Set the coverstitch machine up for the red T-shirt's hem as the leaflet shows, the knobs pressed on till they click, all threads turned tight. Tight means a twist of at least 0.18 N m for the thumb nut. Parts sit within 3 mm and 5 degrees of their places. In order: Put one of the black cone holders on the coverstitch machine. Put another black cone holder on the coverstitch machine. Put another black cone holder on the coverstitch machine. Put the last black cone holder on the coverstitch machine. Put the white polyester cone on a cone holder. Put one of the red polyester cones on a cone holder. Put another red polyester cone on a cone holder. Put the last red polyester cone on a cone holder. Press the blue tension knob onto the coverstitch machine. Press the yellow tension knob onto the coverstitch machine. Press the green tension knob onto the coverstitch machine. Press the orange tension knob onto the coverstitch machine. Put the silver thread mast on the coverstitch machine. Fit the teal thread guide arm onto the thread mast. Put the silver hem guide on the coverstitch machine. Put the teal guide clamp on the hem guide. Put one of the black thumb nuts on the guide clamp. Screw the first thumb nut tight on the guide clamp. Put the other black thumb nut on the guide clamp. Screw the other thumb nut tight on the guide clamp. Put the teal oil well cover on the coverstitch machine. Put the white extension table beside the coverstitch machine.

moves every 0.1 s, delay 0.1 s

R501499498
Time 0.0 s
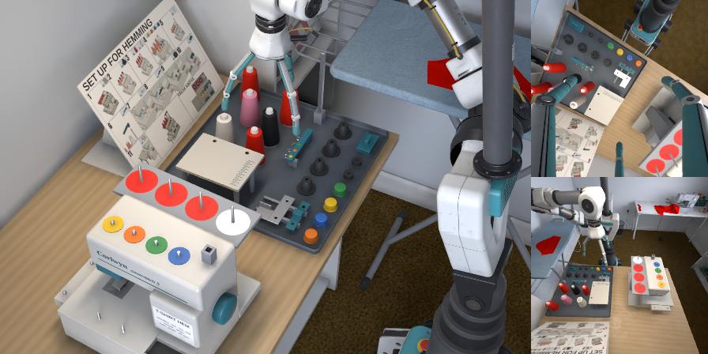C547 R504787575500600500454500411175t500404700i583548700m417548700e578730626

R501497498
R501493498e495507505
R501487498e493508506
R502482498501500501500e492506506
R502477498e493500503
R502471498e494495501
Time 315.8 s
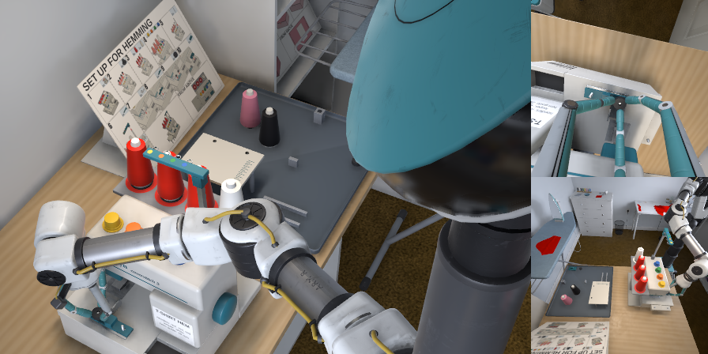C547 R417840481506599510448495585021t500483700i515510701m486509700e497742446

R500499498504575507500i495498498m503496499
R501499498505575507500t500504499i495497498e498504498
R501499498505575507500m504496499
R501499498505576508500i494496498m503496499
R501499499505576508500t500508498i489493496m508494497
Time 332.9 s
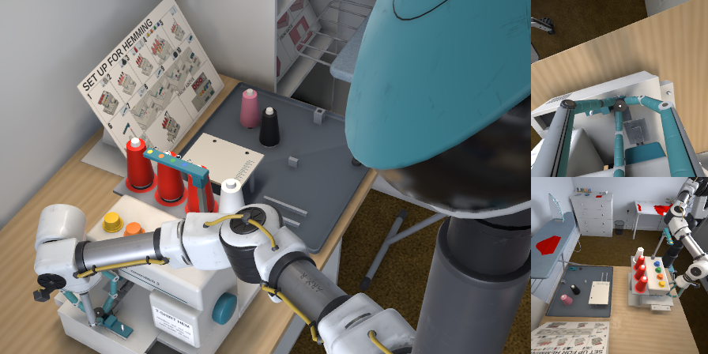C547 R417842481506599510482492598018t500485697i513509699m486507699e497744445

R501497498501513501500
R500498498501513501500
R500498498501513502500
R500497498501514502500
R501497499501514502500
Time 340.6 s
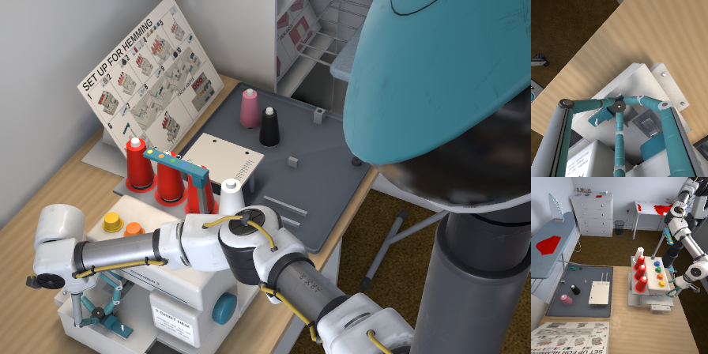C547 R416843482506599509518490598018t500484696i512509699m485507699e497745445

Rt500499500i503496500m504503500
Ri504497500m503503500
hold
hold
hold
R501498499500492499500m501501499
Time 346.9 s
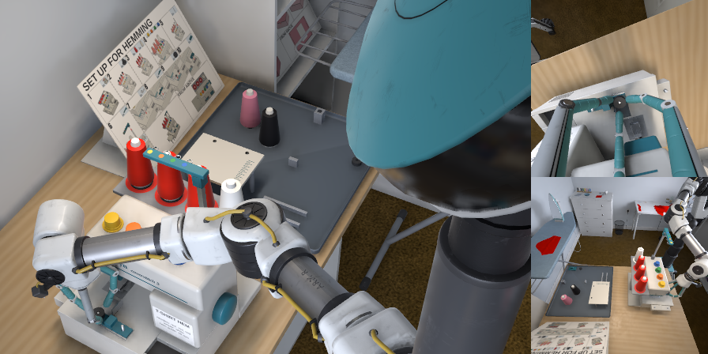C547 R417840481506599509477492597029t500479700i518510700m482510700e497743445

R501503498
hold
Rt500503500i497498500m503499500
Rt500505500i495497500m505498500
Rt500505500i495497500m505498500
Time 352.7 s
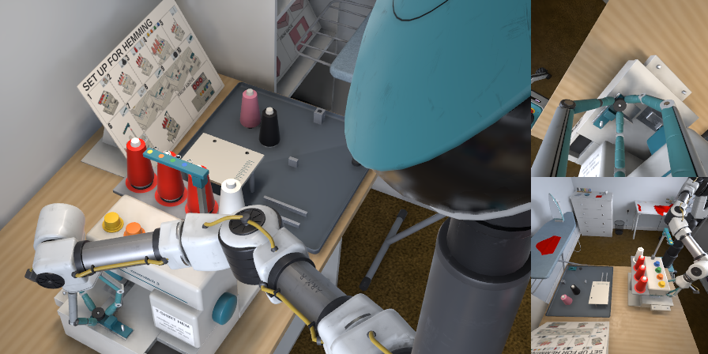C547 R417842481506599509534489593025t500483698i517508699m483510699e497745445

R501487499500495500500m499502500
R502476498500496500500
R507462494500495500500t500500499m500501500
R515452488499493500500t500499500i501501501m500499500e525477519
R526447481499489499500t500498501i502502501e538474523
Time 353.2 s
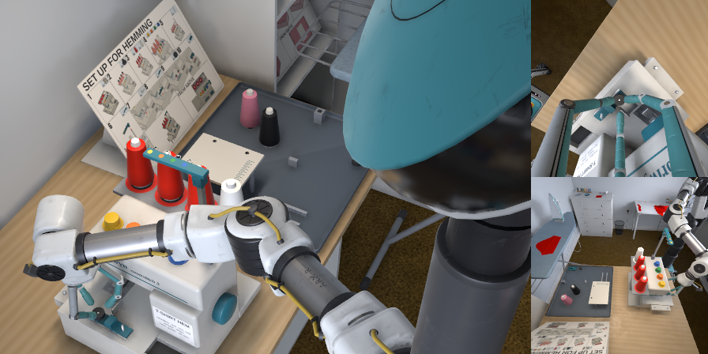C547 R418833480505599510528489595025t500482698i517507699m482512699e502740449

R537445476498486499500t500497501i502503501e547473525
R546449471498483498500m499499500e554474524
R552452469498482498500
R556456468497481498500
R559459469497480498500t500499501
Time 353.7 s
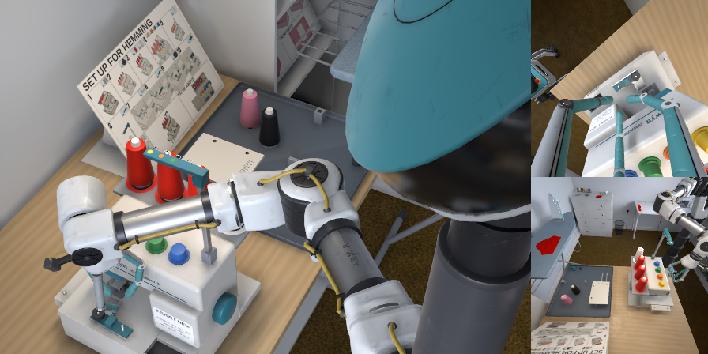C547 R435813470504599509506491599029t500479699i518510699m481511699e524730458

R562463472497479498500
R565467477497478498500
R569472484497478498500
R572477491497478498500
R573483503497477499500e574487493
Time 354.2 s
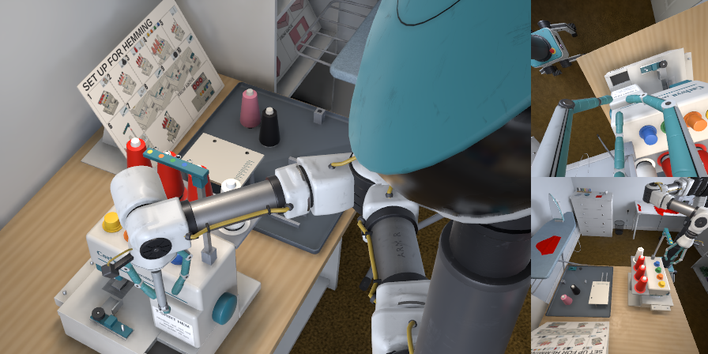C547 R464800462503600507473494596030t500478700i518510699m481511699e550725460

R572489514497477499500
R568496527497477499500
R563502537498477499500
R556507546498476499500
R551511552498476499500
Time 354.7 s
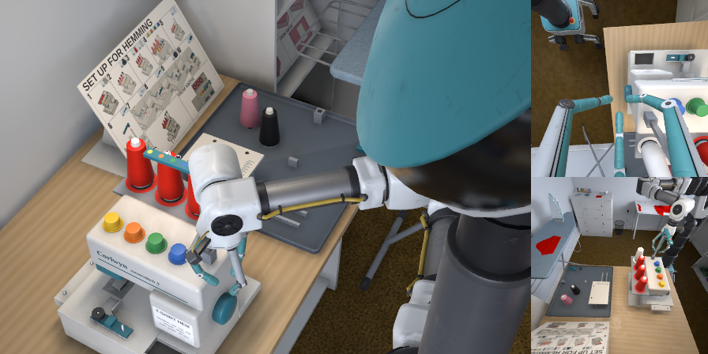C547 R488799472502600505447497585030t500478700i518510699m481511699e577721455

R545513557498476499500
R541514561499477499500
R537515563499477500500
R534516565499477500500
R530518566499477500500
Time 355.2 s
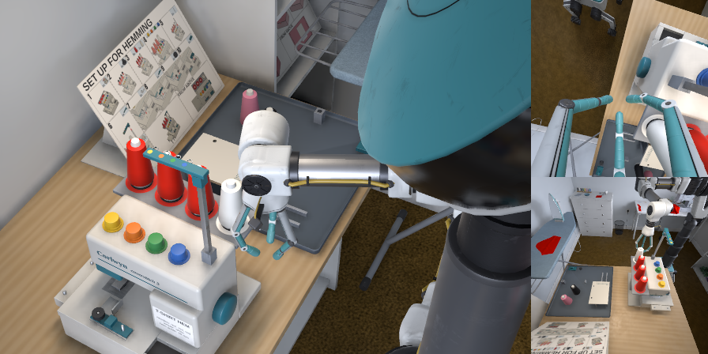C547 R505806499501600502421500561030t500478700i518510699m481511699e584721452

R527519566500478500500
R524522566500479500500
R524525566500480500500
R521529564500480500500e460511513
R519535560500481500500
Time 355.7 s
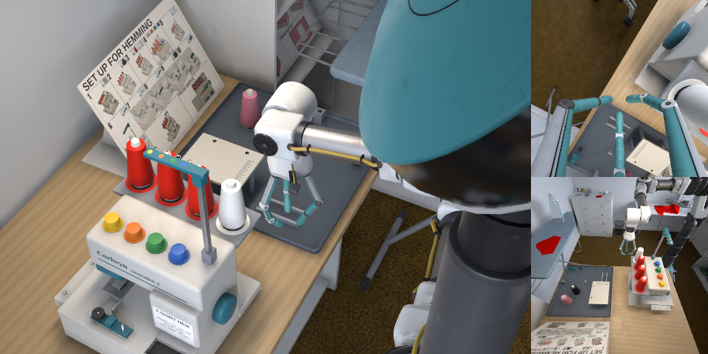C547 R514815524501600500408501539030t500478700i518510699m481511699e575724455

R516541553501482501500
R513546543501485501500
R509545528501489500500
R505538515
R502523504
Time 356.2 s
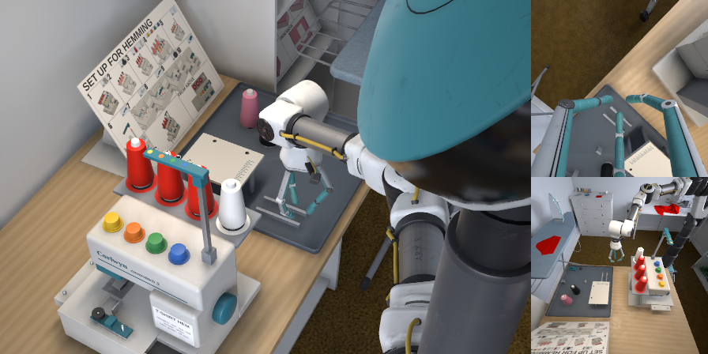C547 R519834541500600499402500520030t500478700i518510699m481511699e556732459

R502510499
hold
R501499497
hold
hold
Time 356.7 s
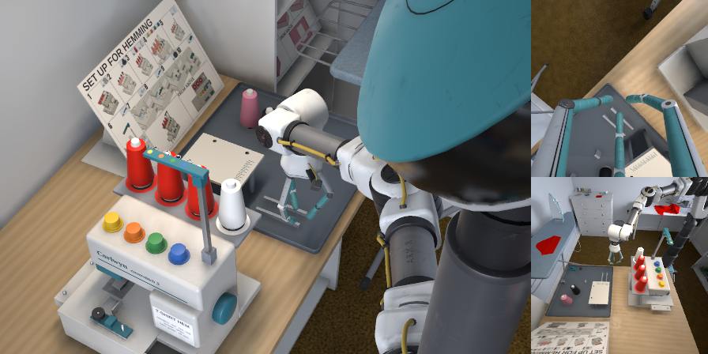C547 R519836541500600500402500520030t500478700i518510699m481511699e554733459

hold
hold
hold
R500497496
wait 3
R500497497
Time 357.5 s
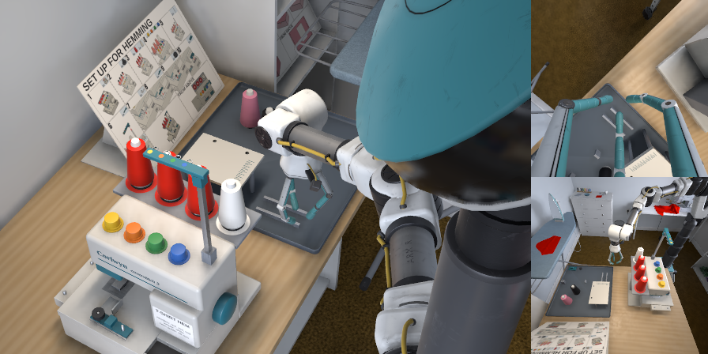C547 R519836541500600500402500520030t500478700i518510699m481511699e554733459

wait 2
B500499500
B502493500
R501498497 B503484501
B505474501
B507466501
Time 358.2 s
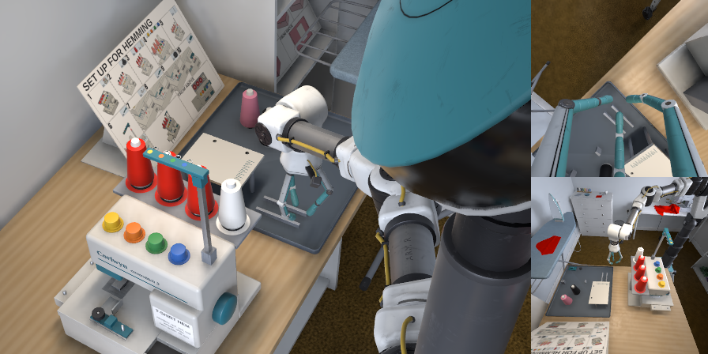C547 R520835547501600500402500519030t500478700i518510699m481511699e555734464

B509459501
B510453502
B510448502
B511444502
B512441502
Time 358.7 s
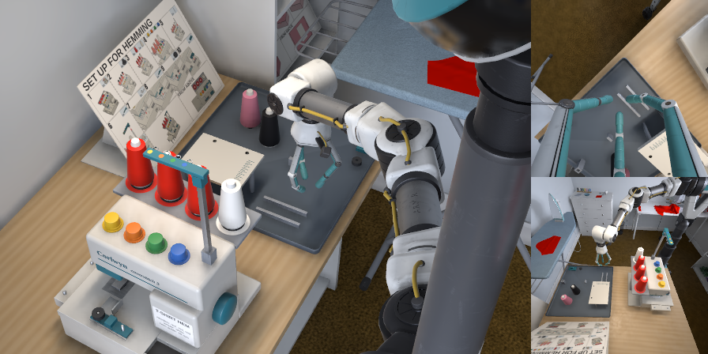C547 R527836570500600500402500519030t500478700i518510699m481511699e561734489

B513440502
B512440502
B512441502
B511444502
B511448502
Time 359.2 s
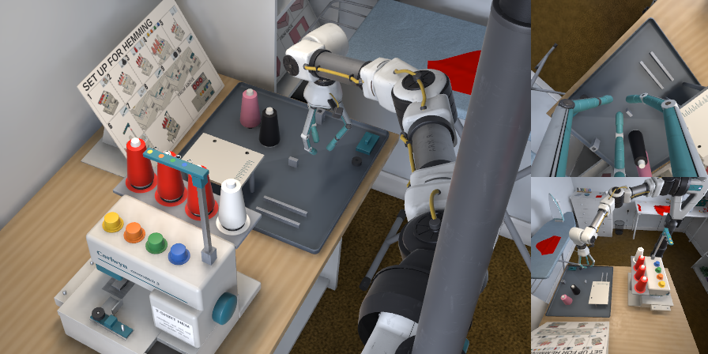C547 R535836603500600500402500518030t500478700i518510699m481511699e571733518

B509453502
B508458501
B507466501
B506474501
B504482501
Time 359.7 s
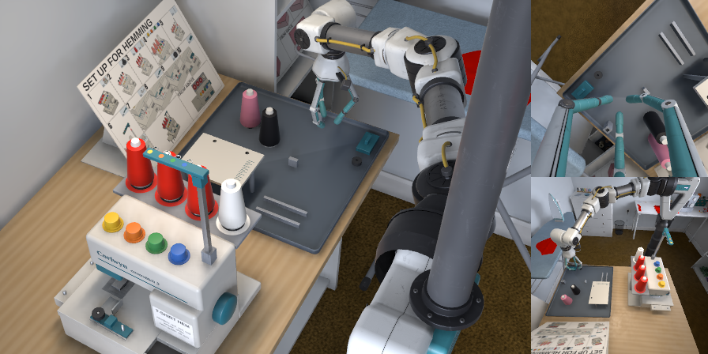C547 R540837621500600500402500518030t500478700i518510699m481511699e577733538

R499495494 B502491500
R501495494
R501495493
hold
hold
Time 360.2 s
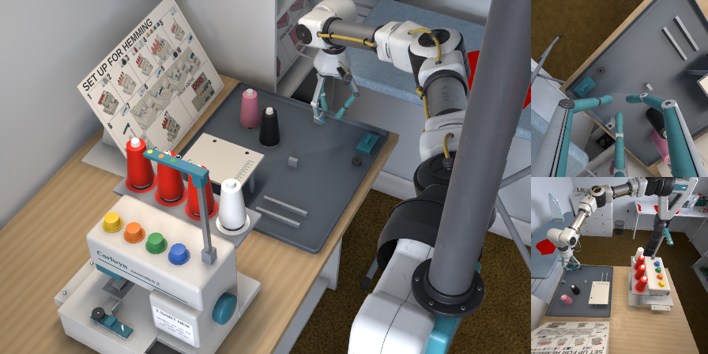C547 R539835620500600500402500518030t500478700i518510699m481511699e579732540

hold
R507493498500498500500 B500500500
R513487495500496500500t500498500i502502500m498501500
R522485490500489500500
R528490485500483500500
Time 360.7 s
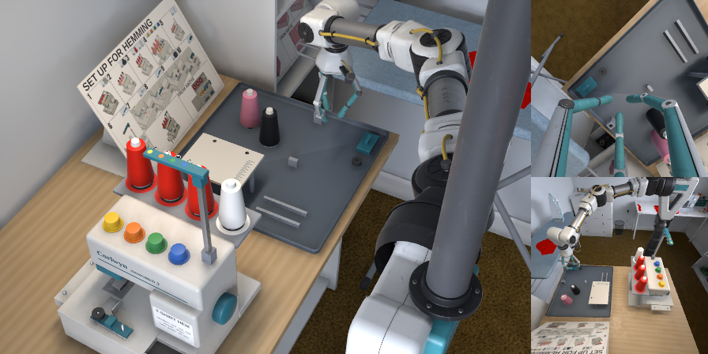C547 R543833620500600500401500514033t500477700i520512700m480511700e583731540

R531502484500478500500
R530512485500475500500
R527520487500474501500
R523524488500474501500
R520528490500474500500
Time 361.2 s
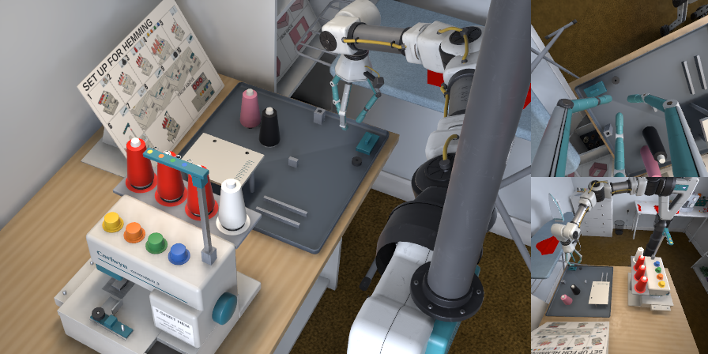C547 R554839615500600500403500477034t500476700i520512700m479512700e594729537

R516531491500474500500
R512535493500475500500
R509537494500476500500
R506536495500483500500
R504532496500490500500
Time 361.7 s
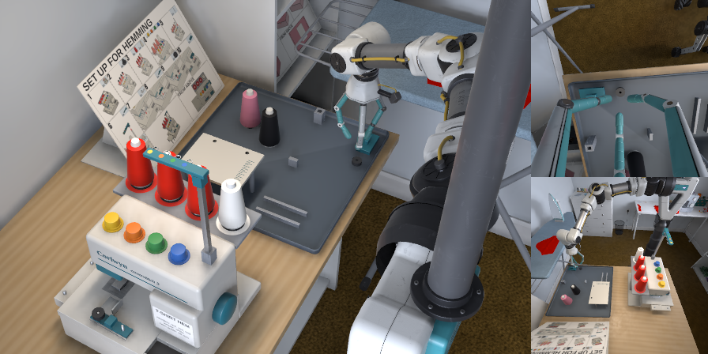C547 R559852613500600500414500449034t500476700i520512700m479512700e592734537

R502521496
R501510497
hold
hold
hold
